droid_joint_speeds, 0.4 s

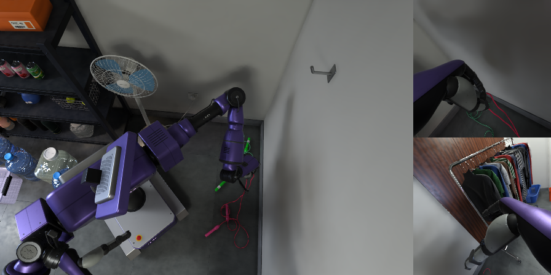R joints 125 33 -40 136 -102 102 -36, 530 -47 1234, 30 84 -45, 94 -35 -3, 168, tips 26 -19 216, 37 182 218, 7 183 219, -22 184 213, -49 181 180. L joints 25 98 -37 137 42 -102 153, 473 779 564, 13 19 -97, 16 -97 -17, 0, tips 30 -71 197, 33 -91 199, 11 -79 110, -18 -76 98, -39 -73 89. Torso joints 151. Camera 701 188 2328, -33 26 -91, 63 78 0

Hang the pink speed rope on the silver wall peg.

[0.01, 0.00, 0.00, -0.01, 0.01, 0.00, 0.00, 0.00, 0.000, 0.000, 0.000, 0.000, 0.000, 0.000, 0.000, 0.000, 0.000, 0.000, 0.000, 0.000, 0.000, 0.000, 0.000, 0.35, 0.47, 0.18, 0.13, 0.44, 0.02, -0.37, 1.00, 0.000, 0.000, 0.000, 0.000, 0.000, 0.000, 0.000, 0.000, 0.000, 0.000, 0.000, 0.000, 0.000, 0.000, 0.000, -0.004]
